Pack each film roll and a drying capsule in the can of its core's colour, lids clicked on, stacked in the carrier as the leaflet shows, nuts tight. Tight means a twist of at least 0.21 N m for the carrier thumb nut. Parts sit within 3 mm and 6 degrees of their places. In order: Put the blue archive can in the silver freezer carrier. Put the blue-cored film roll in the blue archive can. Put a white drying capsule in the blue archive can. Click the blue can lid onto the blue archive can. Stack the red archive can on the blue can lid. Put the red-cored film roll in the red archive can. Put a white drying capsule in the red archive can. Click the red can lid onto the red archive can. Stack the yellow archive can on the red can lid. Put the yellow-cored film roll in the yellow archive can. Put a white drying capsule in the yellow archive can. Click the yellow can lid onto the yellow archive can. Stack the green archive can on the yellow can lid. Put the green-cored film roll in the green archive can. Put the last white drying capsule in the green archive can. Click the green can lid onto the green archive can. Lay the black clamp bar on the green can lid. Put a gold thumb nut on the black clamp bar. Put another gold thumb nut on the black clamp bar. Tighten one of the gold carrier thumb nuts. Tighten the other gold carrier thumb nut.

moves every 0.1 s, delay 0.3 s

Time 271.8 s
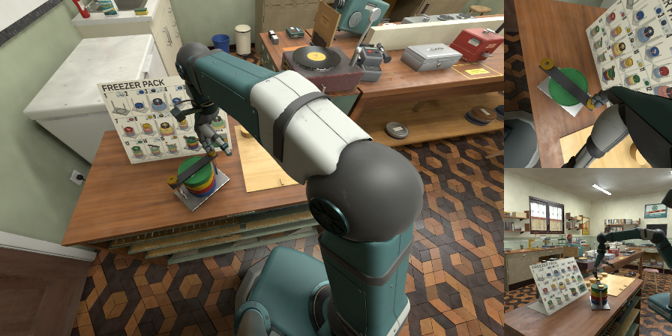C556 R473603333536582455449557564096t515480618i521617618m504613621e525541269 E530556

R479509501497555498500i500496502m503510499
R480510504497556499500
R481510508497556499500i500498501
R482511511497556498500m502505500
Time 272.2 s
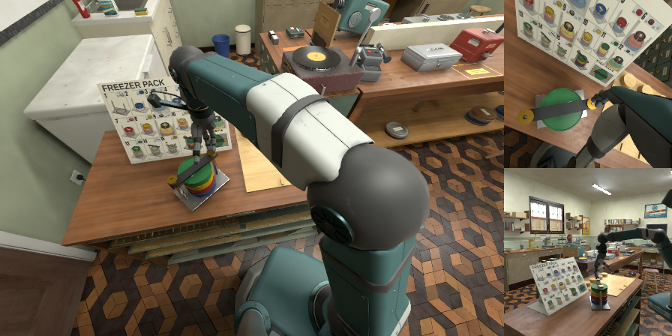C556 R463603330488581443513559580096t515479618i521617618m504616620e525540268 E530556

R485512515497556499500m500503501
R488513517498557499500m499500502
R492513518499557499500m496498503
R496513518500557500500m493497504
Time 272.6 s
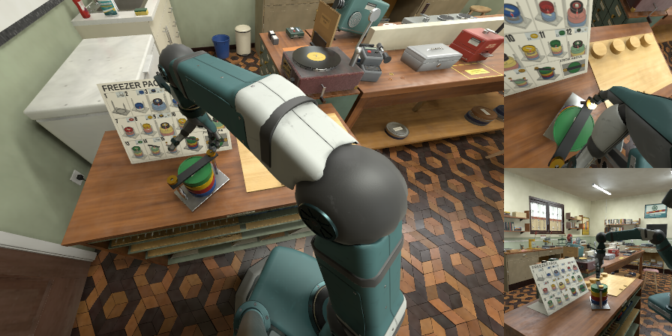C556 R455602336448580469567560543096t515479618i521614619m509621618e522542269 E530556

R500513518501557500500i499500500m491495505
R502512516501554501500m489494505
R499512510502535501500m487494505
R495512503503515502500m486493504
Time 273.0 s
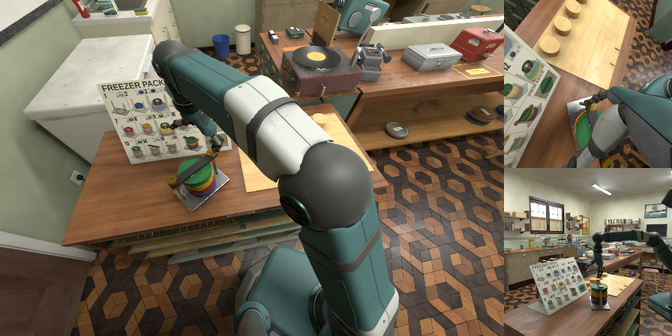C556 R454602347443581515577559477096t515479618i523613620m514620618e518545273 E530556

Rm488495503
Rm489497502
R493507503m491499502
R494499503m492501502
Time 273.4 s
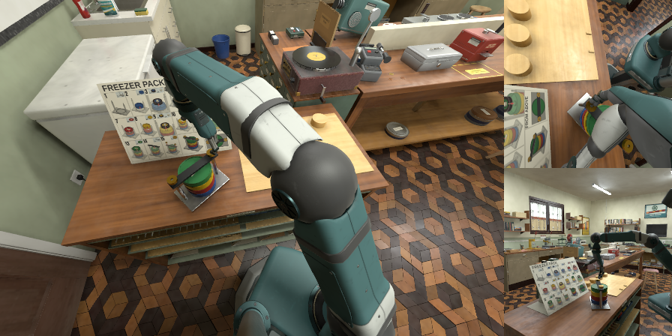C556 R457603350455582535564557449096t515480618i522613620m508614621e516548276 E530556

R494491500503498502500m493502501
R493488492502477502500m496503499
R492489483501455502500m504502498
R493494479501445501500m507502498
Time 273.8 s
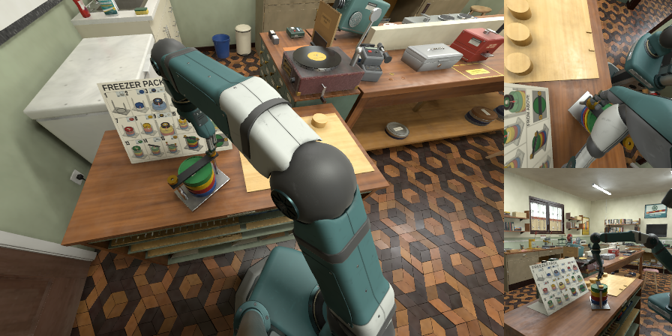C556 R456602350454581536564558449096t515480618i521614620m499611623e517548275 E530556

R494497476501443501500
R497497474500443500500
R500498472500442500500
R503499473500442500500
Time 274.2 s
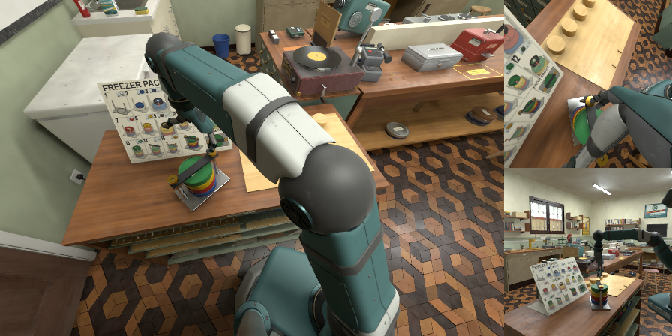C556 R452599342440580499580560500096t515480618i521614620m502614621e519545272 E530556

R506499475500443500500
R508499479500443500500
R509499481500442500500
R510499485500442500500
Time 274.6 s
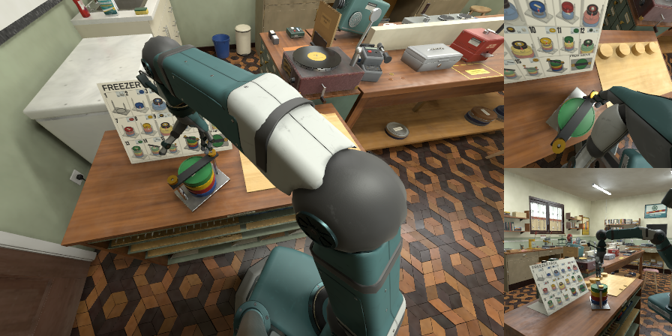C556 R453598328462580453550560562096t515480618i521614620m504614621e521541267 E530556

R509499489500442500500
R507499493500442500500
R506500497500443500500
R503500501500442499500
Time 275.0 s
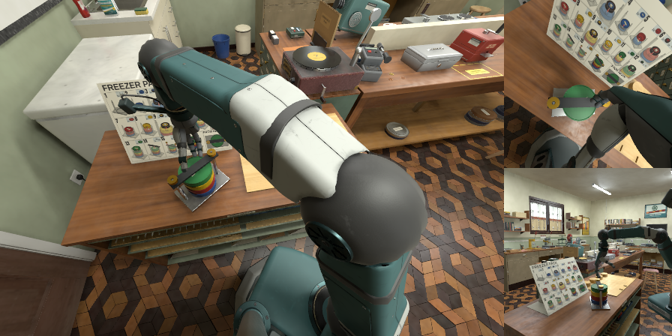C556 R459597320512580441484560578096t515480618i521614620m504614621e523540265 E530556

R499500504500442499500
R495500507500442500500
R492501508500443500500
R488501509500443500500
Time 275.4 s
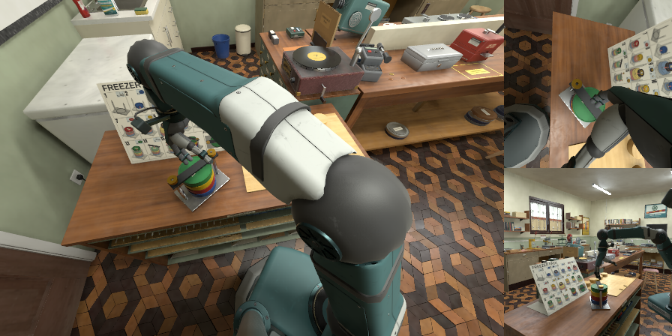C556 R462597320553580472429560537096t515480618i521614620m504614621e521541265 E530556

R484501509500442500500
R480500508500443500500
R477501506500442500500
R476501503500442500500
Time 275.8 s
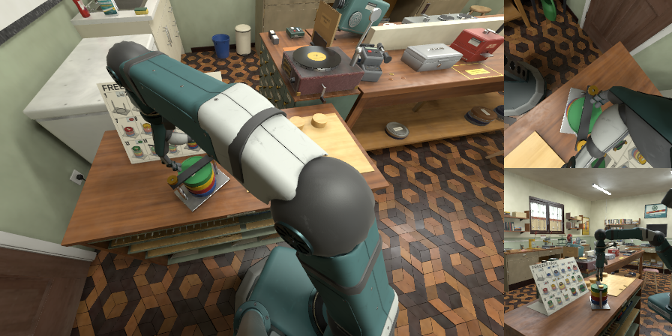C556 R458597326555580524426560469096t515480618i521614620m504614621e516544267 E530556

R475501501500443500500
R474501497500443500500
R475502494500442500500
R477503491500442500500
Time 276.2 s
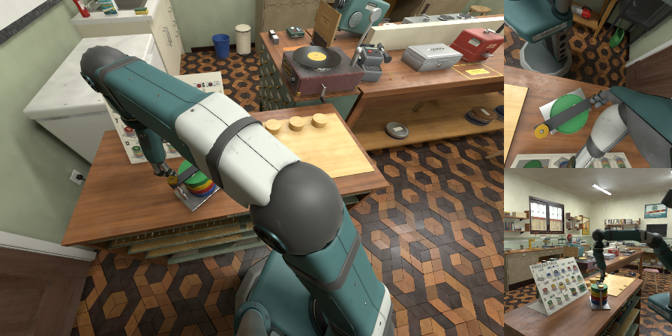C556 R446598329517580558478560423096t515480618i521614620m504614621e510547267 E530556

R481505490500446500500
R489512493500466500500
R498516498500493500500
R508511504500522500500
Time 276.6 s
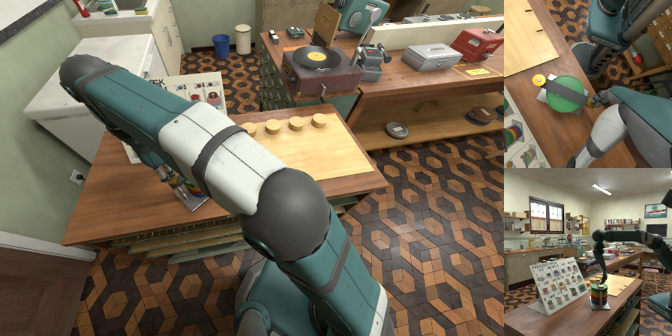C556 R433599326467580550545560434096t515480618i521614620m504614621e507548266 E530556

R513509510501544501500
R517508510501555501500i500505498m501506499
R519508507501557501500i500506498m501507499
R520508502501557501500m502508499
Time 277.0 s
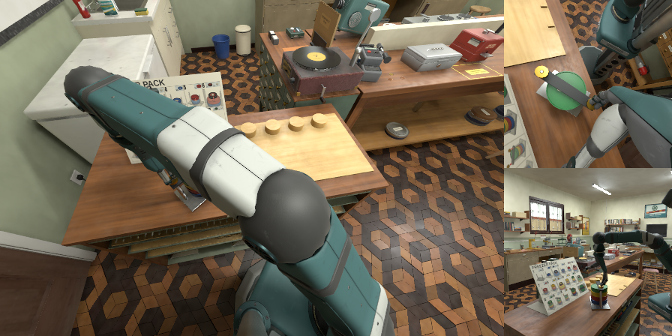C556 R434602326469581551542559432096t515480618i521610621m503610621e507548266 E530556

R520508498501556501500i501507497m502508499
R519509494501556501500i501508497m503509499
R517509490500556500500i501508496m503509499
R514509486500556500500i501508496m503509499
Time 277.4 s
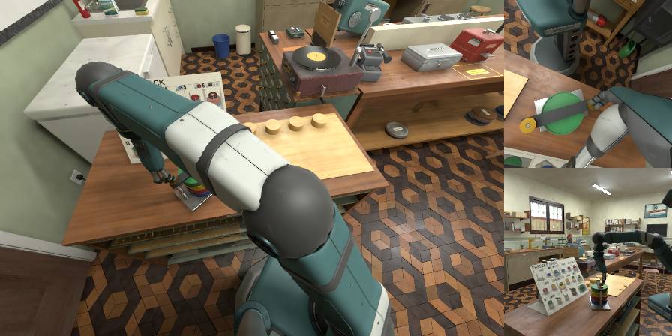C556 R444602327518580557477560423096t515480618i521610621m503610621e508548267 E530556

R511509483499557500500i501508496m503510498
R507509481499556499500
R502509480498556499500i500508496m503510498
R497509480498556498500m502511498
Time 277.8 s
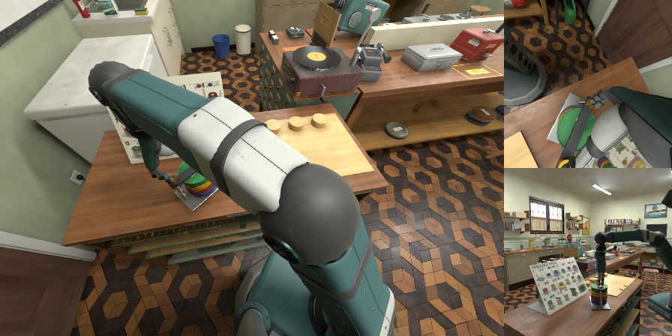C556 R451602320554580526426559467096t515480618i522612620m504612621e512545265 E530556

R493508481497556498500
R489508483497556498500i499507497m502512498
R486508485497556498500
R482508488497556498500
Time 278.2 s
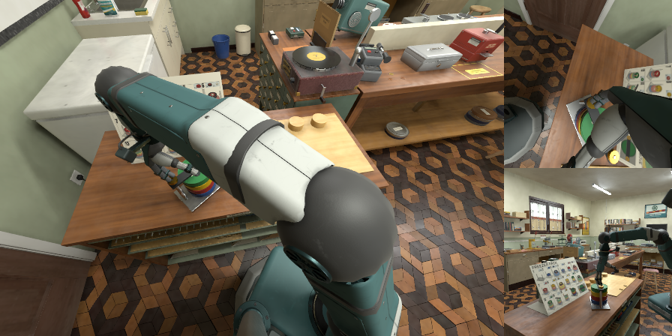C556 R451602310553582477425558533096t515480618i522614619m504612621e516541262 E530556

R480509492497556498500i500503499m502513498
R479509497497556498500i500501500
R478509500497556498500m503513497
R479510504497556498500i500498501m503514497
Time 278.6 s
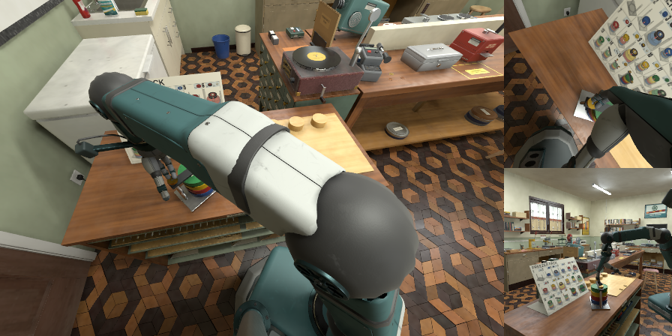C556 R443602303516581444474558577096t515480618i521618618m504612621e518540260 E530556

R480510508498556498500i500497501
R483510512498556498500i500496502m503514497
R485511515499556499500i499495502
R489511518500556500500m502514496
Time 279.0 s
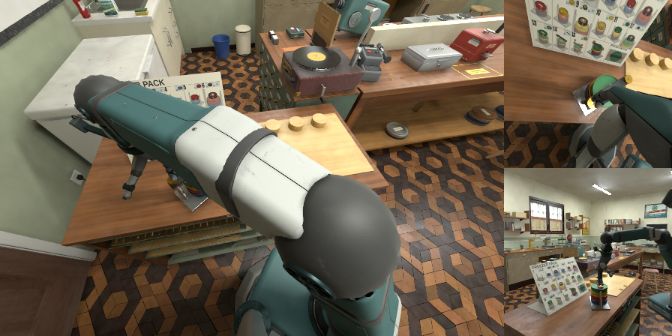C556 R433602305468580449540560569096t515479618i522619617m504613621e515541260 E530556

R492511520500556500500i499496501m501515496
R497510521500556500500
R500510521501553501500m500516496
R500509514502534502500i500501500m499516496
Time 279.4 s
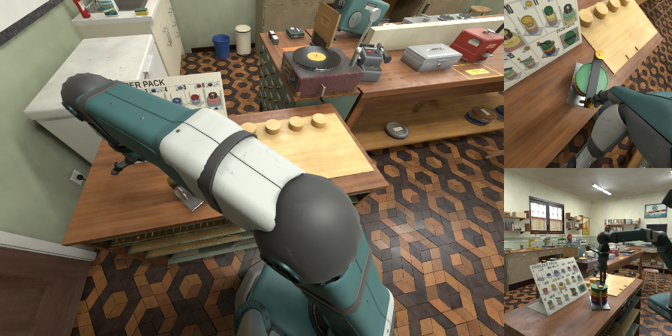C556 R428602313442580488579560515096t515479618i521614619m506613621e511544262 E530556

hold
Rm499516495
hold
R498508502
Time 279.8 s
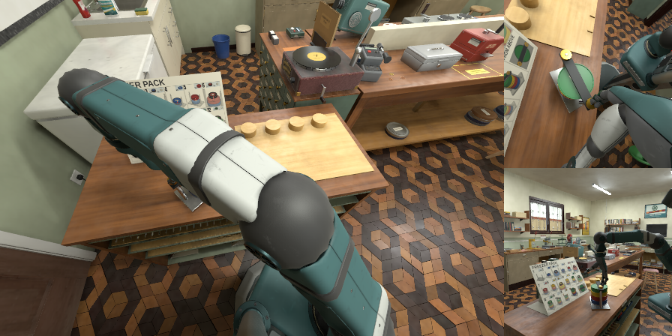C556 R428602321446581523574558467096t515480618i521614619m505613621e507548265 E530556

R498501502m499516496
R498494501501497502500m499516496
R498494493501478502500
R497496484501457502500
R499498480501447501500m500497501
R502499480500445501500m500488503
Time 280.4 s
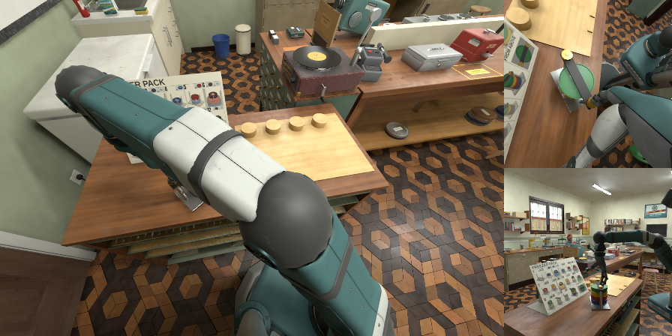C556 R428601321446581522575558469096t515480618i521614620m504622620e507548265 E530556

R507500481500444501500m500487504
R512500483500444500500t501500500m500490502
R515499486500445500500
R517500489500445500500
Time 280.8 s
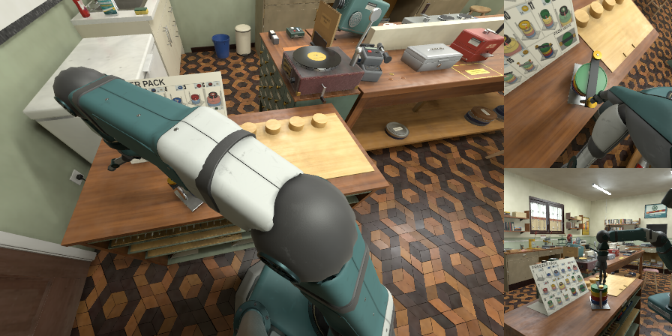C556 R428600311444580479575560527096t515479618i521614620m504624618e511544261 E530556

R519500493500445500500
R520500497500445500500t501500500
R520500501500445500500
R520500505500445500500t499500500
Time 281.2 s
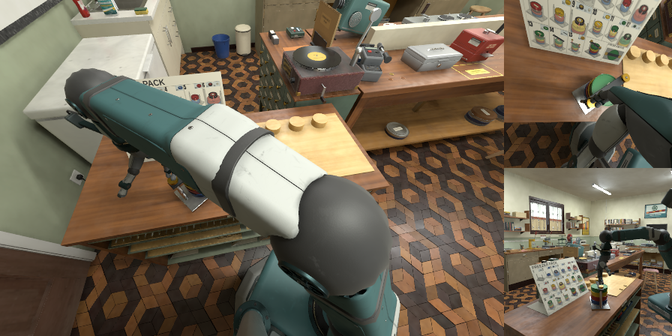C556 R435600303478580444529560574096t516480619i521614620m504614620e515541259 E530556

R518501509500445500500
R516501513500444500500
R512500516500445500500
R509500518500445500500
